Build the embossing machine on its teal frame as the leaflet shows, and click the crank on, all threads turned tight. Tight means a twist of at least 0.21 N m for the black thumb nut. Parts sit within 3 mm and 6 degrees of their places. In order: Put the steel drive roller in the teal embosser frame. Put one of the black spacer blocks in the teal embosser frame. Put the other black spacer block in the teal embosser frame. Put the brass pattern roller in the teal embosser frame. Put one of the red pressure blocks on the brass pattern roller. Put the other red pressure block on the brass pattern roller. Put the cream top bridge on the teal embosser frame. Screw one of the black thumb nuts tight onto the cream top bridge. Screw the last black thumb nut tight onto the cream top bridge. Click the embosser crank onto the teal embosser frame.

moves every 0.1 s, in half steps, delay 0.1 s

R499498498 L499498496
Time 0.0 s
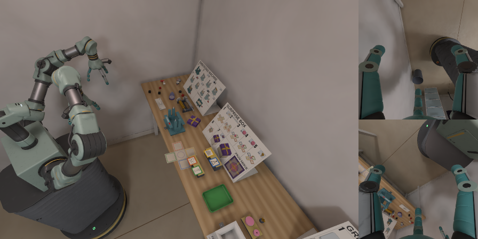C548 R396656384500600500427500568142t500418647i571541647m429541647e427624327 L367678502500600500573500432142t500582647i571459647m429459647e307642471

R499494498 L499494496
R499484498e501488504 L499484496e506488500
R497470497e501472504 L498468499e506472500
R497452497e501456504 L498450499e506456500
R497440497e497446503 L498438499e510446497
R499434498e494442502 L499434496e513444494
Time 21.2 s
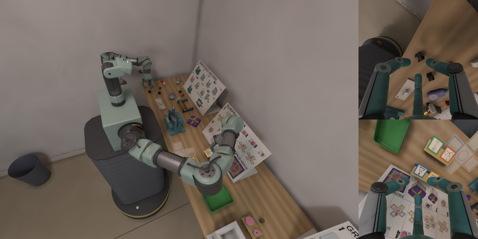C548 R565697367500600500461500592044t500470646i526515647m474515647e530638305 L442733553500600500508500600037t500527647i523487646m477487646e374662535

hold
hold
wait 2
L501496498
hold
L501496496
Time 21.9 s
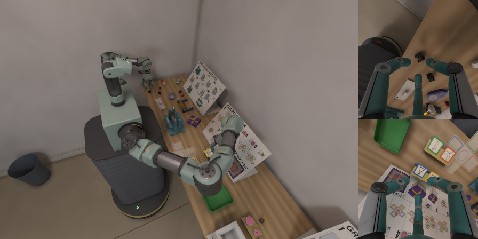C548 R565697367500600500461500592044t500470646i526515647m474515647e530638305 L442733553500600500508500600037t500527647i523487646m477487646e374662535

hold
hold
hold
Lt500509499i492505500m509505500
Lt500509500i491505502m509505502
Li491505501m509505501
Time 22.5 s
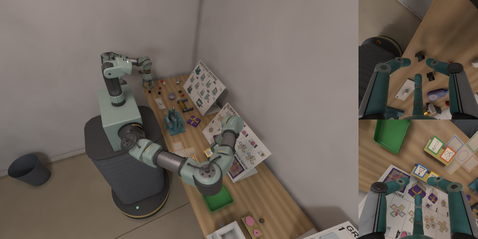C548 R565697367500600500461500592044t500470646i526515647m474515647e530638305 L442733553500600500508500600035t500532646i520489647m480489647e374662535

Lt500502500i490505499m509505499
Lm507504499
Li495503499
hold
hold
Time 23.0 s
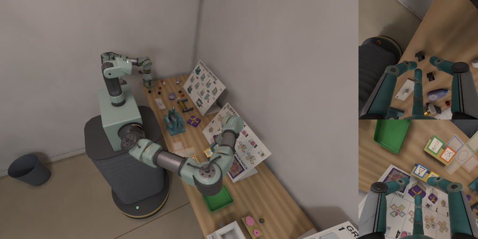C548 R565697367500600500461500592044t500470646i526515647m474515647e530638305 L442733553500600500508500600021t500536646i509495647m491495647e374662535

hold
L498498499502522499500
L496500499502544499500
L494502502500562500500
L494502502500566500500
L494502502500568500500
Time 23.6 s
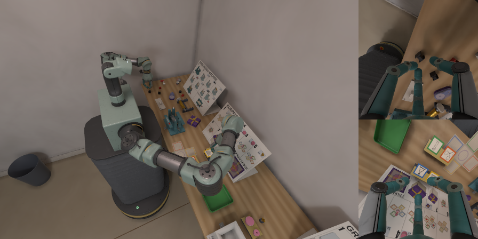C548 R565697367500600500461500592044t500470646i526515647m474515647e530638305 L441733553500600500528500596021t500536646i509495646m491495647e374662535

L494502500500570500500
L494502500500570500500
L494502500502570499500
Re503500503 L494502502502570499500e500506500
L494500500502570499500
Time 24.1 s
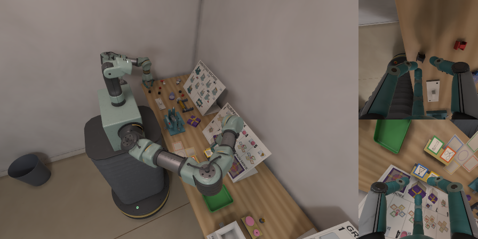C548 R565697367500600500461500592044t500470646i526515647m474515647e530638305 L440735553500600500571500570021t500536646i509495646m491495647e374661535

L494500502500570500500
L492502500500568500500
L492502500500568500500
L494504500500566500500
L496516499500558500500
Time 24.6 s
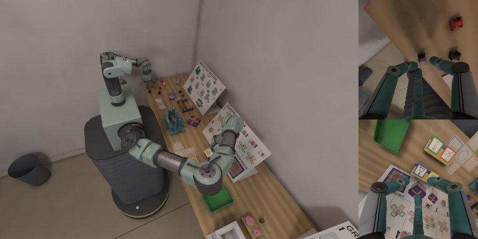C548 R565697367500600500461500592044t500470646i526515647m474515647e530638305 L439735554501600500597499526021t500536646i509495646m491495647e373661535

L496532501500546500500
L498546499
L498548499500512500500
L499534498
hold
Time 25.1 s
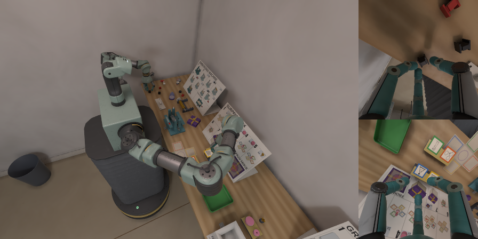C548 R565697367500600500461500592044t500470646i526515647m474515647e530638305 L439743554500600500600500496021t500536646i509495646m491495647e374662535

hold
hold
Lt500490500
Lt500487500
hold
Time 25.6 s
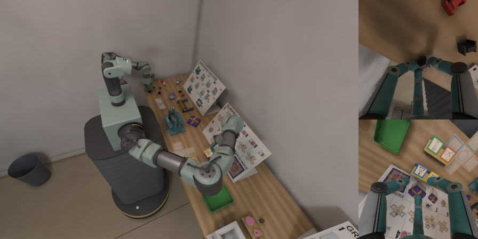C548 R565697367500600500461500592044t500470646i526515647m474515647e530638305 L439745554500600500600500495017t500529647i509495647m491495647e375662536

Lt500489499
Lt500486498i500502500m500503499
Lt500484496i500504499m500505498
Lt500483494i500507499m500508497
L498500499t500483492i500511498m501511496
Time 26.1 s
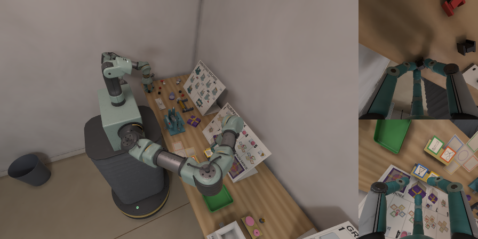C548 R565697367500600500461500592044t500470646i526515647m474515647e530638305 L439745554501600500600499495016t500523648i509491647m491491647e375662536

Lt500483491i500514497m501514496
hold
hold
hold
L499474498
L499444498
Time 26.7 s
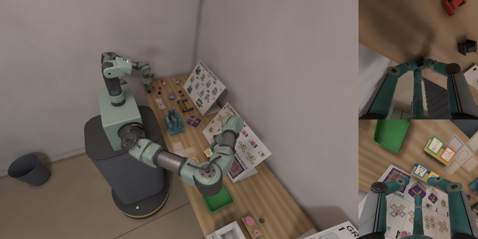C548 R565697367500600500461500592044t500470646i526515647m474515647e530638305 L439744554500600500600500495015t500524647i509493647m491493647e374662536

L499408498
L499388496e484494494
L497380497e488498493
L499388496
L499424496
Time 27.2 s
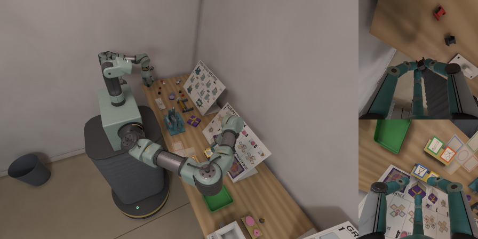C548 R565697367500600500461500592044t500470646i526515647m474515647e530638305 L439725554501600500600499495015t500524647i509493647m491493647e371660534

L499462498
L499488498
hold
hold
L515492473502510499500
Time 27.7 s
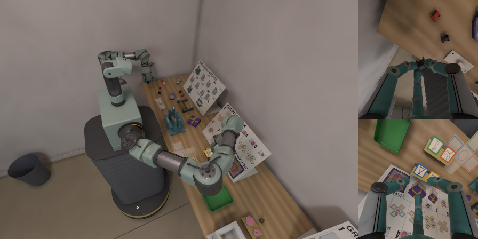C548 R565697367500600500461500592044t500470646i526515647m474515647e530638305 L439718554500600500600500495015t500524647i509493647m491493647e371660534

L532486447502520499500
L555478417500532500500
L565474402500536500500
L569474394500540500500
L568474390500542500500
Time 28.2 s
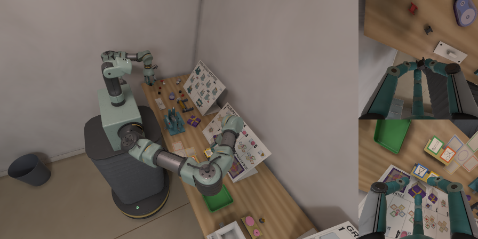C548 R565697367500600500461500592044t500470646i526515647m474515647e530638305 L449714539501600501597500474015t500524647i509493647m491493647e379660537

L569474392500542500500
L570472392498542501500
Re504500505 L570472392500540500500e621496527
L570472392500540500500
L570472392500542500500
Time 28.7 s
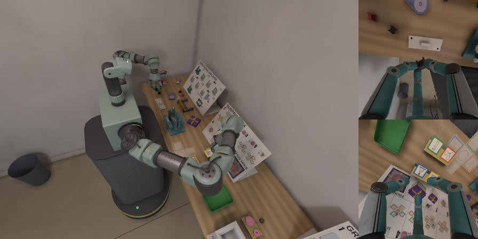C548 R565697367500600499461500592044t500470646i526515647m474515647e530638305 L465709516500600501584500446015t500524647i509493647m491493647e401661544

L570474392498542501500
L569474392498542501500
L569474392498540501500
L569472392500540500500
L570472392500542500500
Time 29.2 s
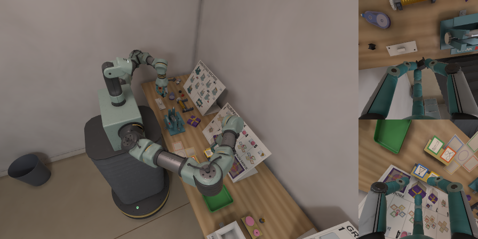C548 R565697366500600500461500592044t500470646i526515647m474515647e530638305 L480704493500600501564501423015t500524647i509493647m491493647e433658542

L569478394499542498500
L564488400498540499500
L552508420499532498500
L534530444500524500500
L515544473500514500500
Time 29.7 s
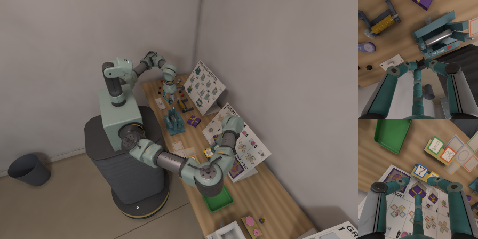C548 R565697366500600500461500592044t500470646i526515647m474515647e530638305 L493703473500600501541501409015t500524647i509493647m491493647e459656532

L504546491
L498534501
R496496501 L496522501
L498510501
L498504501
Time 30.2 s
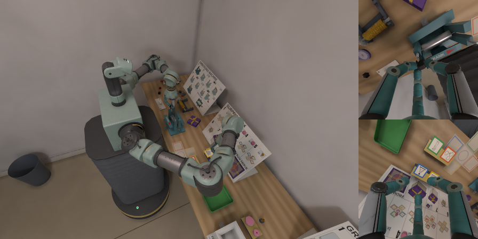C548 R565697366500600500461500592044t500470646i526515647m474515647e530638305 L494711472500600501538501408015t500524647i509493647m491493647e460661532

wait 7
L496498501
hold
hold
L497502503498500494500
L497506503499498490500
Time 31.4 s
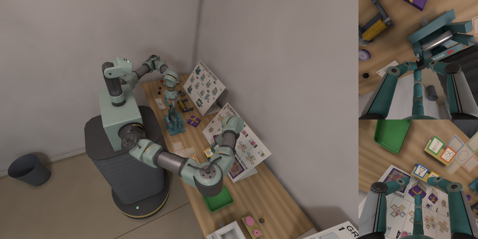C548 R565697366500600500461500592044t500470646i526515647m474515647e530638305 L494711472500600501538501408015t500524647i509493647m491493647e460661532

L497514503499498488500
L497518503
L496514501
L498506501
hold
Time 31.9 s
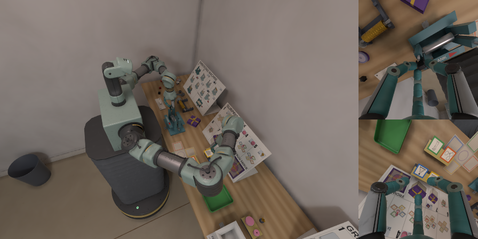C548 R565697366500600500461500592044t500470646i526515647m474515647e530638305 L494714473506600500539498408015t500525647i509493647m491493647e457664533

hold
hold
L498518501
L498540501
L498558501
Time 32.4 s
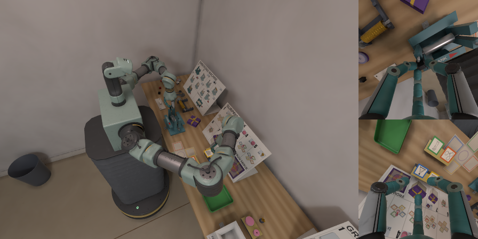C548 R565697366500600500461500592044t500470646i526515647m474515647e530638305 L494716472506600500539498408015t500525647i509493647m491493647e457664533

L498560501
L498550501
L496540499
L496522499
L496510499
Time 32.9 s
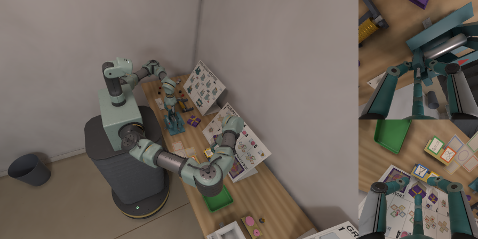C548 R565697366500600500461500592044t500470646i526515647m474515647e530638305 L494727472506600500539498408015t500525647i509493647m491493647e456671533

hold
hold
hold
Lt500517499i506497500m494497500
Lt500516498i509495500m491495500
L498498501t500515497i509494499m491494499
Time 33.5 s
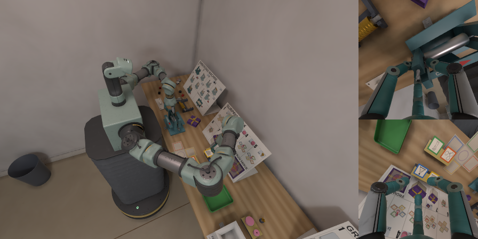C548 R565697366500600500461500592044t500470646i526515647m474515647e530638305 L494728472506600500539498408021t500531647i510493647m490493646e456672533

Lt500507499i505496500m495497500
Lt500498501i499501500m501501500
Lt500494502i497503500m503503501
Lt500493501
Li498502500
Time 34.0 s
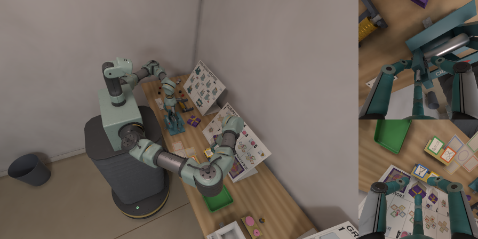C548 R565697366500600500461500592044t500470646i526515647m474515647e530638305 L494728472506600500539498408032t500537647i515491647m485491646e456673533

hold
Lm501501500
hold
hold
L496480501
L497458503
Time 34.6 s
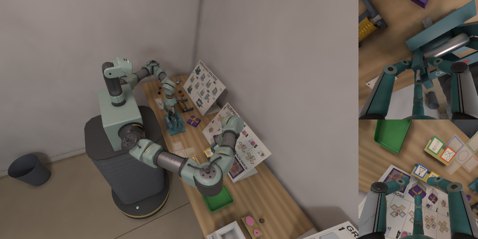C548 R565697366500600500461500592044t500470646i526515647m474515647e530638305 L494728472506600500539498408027t500534646i514492647m487492647e456672533

L497420503
L493396506500498500500
L485386527500490500500
L475400555498480501500
L461440588499470502500
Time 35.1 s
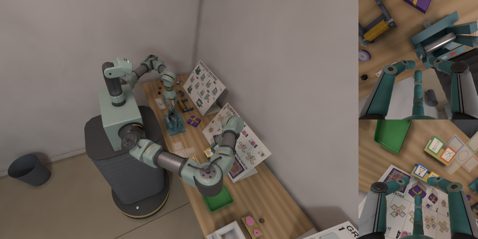C548 R565697366500600500461500592044t500470646i526515647m474515647e530638305 L493710475506600500542498409027t500534646i514492647m487492647e456662534

L451480610499462502500
L445512625499458502500
L444524629499456502500
L445526626499456502500
L445526625501456502500
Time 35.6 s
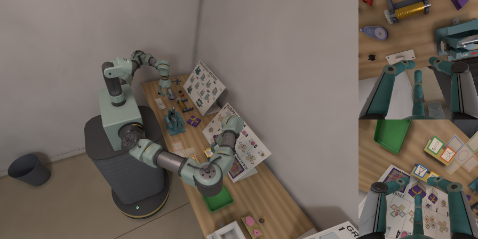C548 R565697366500600500461500592044t500470646i526515647m474515647e530638305 L483708499505600500566497425027t500534646i514492647m487492647e430659543

L445526625501458504500
L445526625501458504500
L447526626499458502500
L447526624499456502500
L447530624501456502500
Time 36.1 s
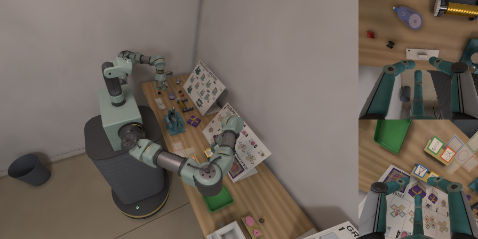C548 R565697366500600500461500592044t500470646i526515647m474515647e530638305 L471715529502600500588498452027t500534646i514492647m487492647e401662543

L447534620501458502500
L454548607501460502500
L461564587501466502500
L476576553501474502500
L488576524502484499500
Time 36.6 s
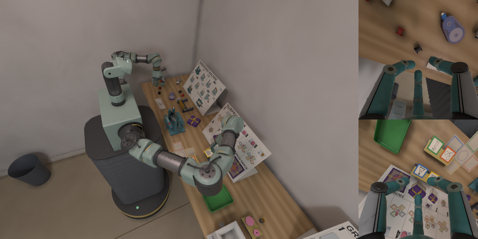C548 R565697367500600500461500592044t500470646i526515647m474515647e530638305 L462726551500600499598499478027t500534646i514492647m487492647e391663542

L497552505
L499526496
L499504496500500500500
hold
hold
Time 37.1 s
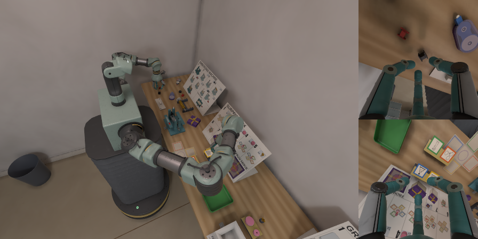C548 R565697367500600500461500592044t500470646i526515647m474515647e530638305 L461734552500600500598500482027t500534646i514492647m487492647e392665542

L499496498t500502500i495503500m505503500
hold
Lt500501500
hold
hold
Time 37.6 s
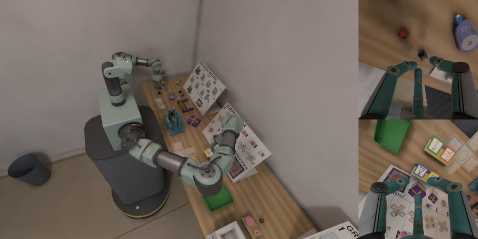C548 R565697367500600500461500592044t500470646i526515647m474515647e530638305 L461733552500600500598500482021t500536646i509495647m491495647e392665542

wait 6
L501496496
hold
hold
hold
L499524496502498499500
L496548495
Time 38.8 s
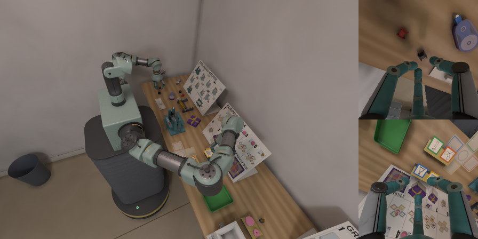C548 R565697367500600500461500592044t500470646i526515647m474515647e530638305 L462733551500600500598500482021t500536646i509495647m492495647e392665542

L496566495
L497558497
L499538498
hold
hold
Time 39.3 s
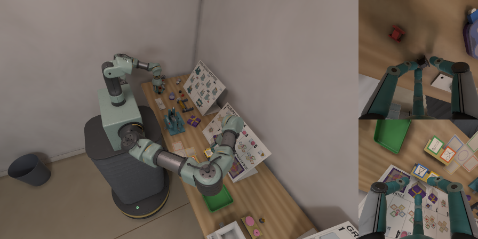C548 R565697367500600500461500592044t500470646i526515647m474515647e530638305 L461745551500600500598500482021t500536646i509495647m492495647e394667542

hold
Lt500490500
Lt500487500
hold
Lt500490499i500501500
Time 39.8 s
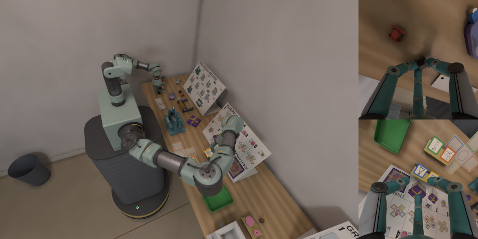C548 R565697366500600500461500592044t500470646i526515647m474515647e530638305 L461745551500600500598500482016t500528647i509494647m492494647e394667542

Lt500486498i500503500m499502500
Lt500484496i500505498m499504499
Lt500483495i500508498m499507499
Lt500483492i499512496m499510497
Lt500483491i499515496m500514497
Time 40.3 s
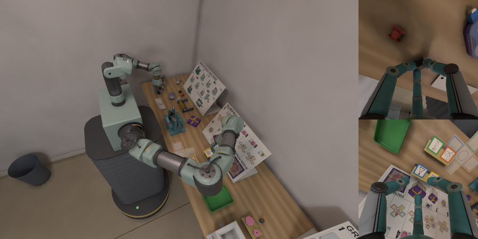C548 R565697366500600500461500592044t500470646i526515647m474515647e530638305 L461745551501600500598500482015t500523648i509491647m491492647e393667542

hold
hold
hold
L499472498
L499444498
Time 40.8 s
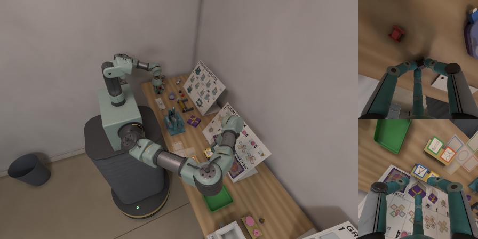C548 R565697367500600500461500592044t500470646i526515647m474515647e530638305 L461745551500600500598500482015t500525648i509493647m491494647e393667542

L499408498
L497388497
L497380497
L497388497
L499424498
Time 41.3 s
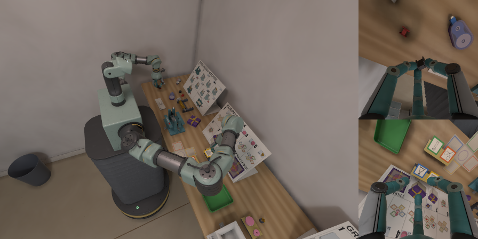C548 R565697366500600500461500592044t500470646i526515647m474515647e530638305 L461723551501600501598499482015t500525648i509493647m491494647e391663541

L499460498
L499488498
hold
hold
L503468489500502500500
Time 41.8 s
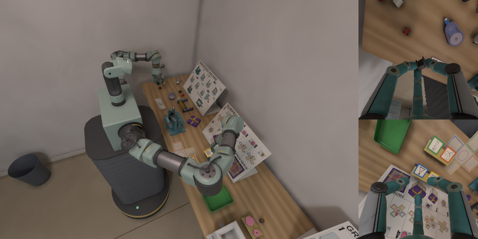C548 R565697367500600500461500592044t500470646i526515647m474515647e530638305 L461718551501600500598500482015t500525648i509493647m491494647e391662542

L509442472500506500500
L524434439500514500500
L536450404500524500500
L548470380500532500500
Re503502503 L552480370500534500500e579494512
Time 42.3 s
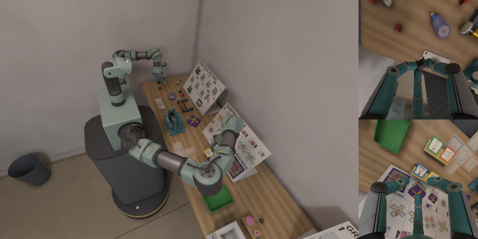C548 R565697367500600500461500592044t500470646i526515647m474515647e530638305 L467708537501600501596499471015t500525648i509493647m491494647e397661543

L553484368500534500500
L551486368500534500500
L551486368500534500500
L552486370498536501500
L552484370498536501500
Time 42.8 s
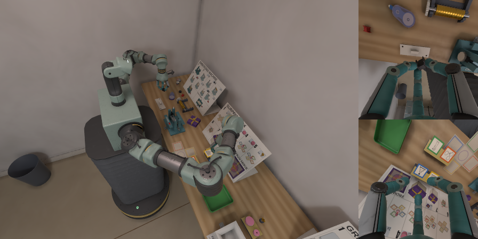C548 R565697366500600500461500592044t500470646i526515647m474515647e530638305 L477706512501600501586500450015t500525648i509493647m491494647e414660544

L552484370498534501500
L554486370500534500500
L553486368500534500500
L551486368500534500500
L549486369498534501500
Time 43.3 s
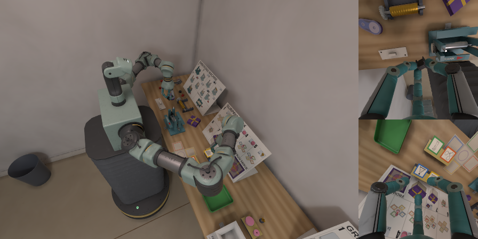C548 R565697366500600500461500592044t500470646i526515647m474515647e530638305 L490703481500600501568501427015t500525648i509493647m491494647e451659537

L550486371498534499500
L552486372498536499500
L552488372499534498500
L549496377500534500500
L539514399500528500500
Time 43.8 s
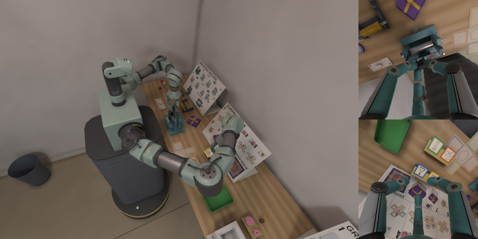C548 R565697366500600500461500592044t500470646i526515647m474515647e530638305 L501701456500600501550501413015t500525648i509493647m491494647e473656522

L527534428500522500500e556530442
L512546463e528542469
L502550487498506499500e510542491
L498538501e498528501
L496524501e498520501
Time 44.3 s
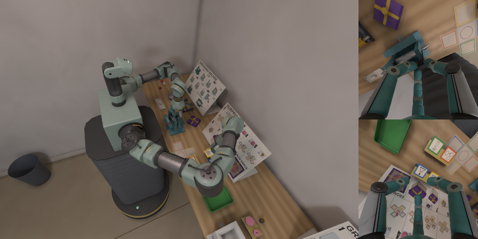C548 R565697366500600500461500592044t500470646i526515647m474515647e530638305 L506710444500600501539501408015t500525648i509493647m491494647e485662510

L498510501
hold
hold
hold
L497498503
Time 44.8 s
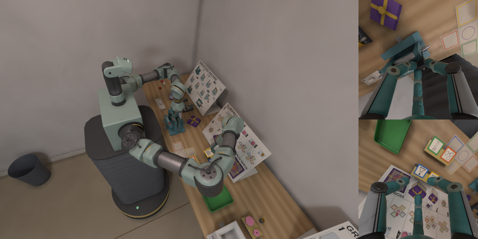C548 R565697366500600500461500592044t500470646i526515647m474515647e530638305 L506711444500600500539500408015t500525648i509493647m491494647e485663510

hold
L496498501
hold
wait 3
L495498504
hold
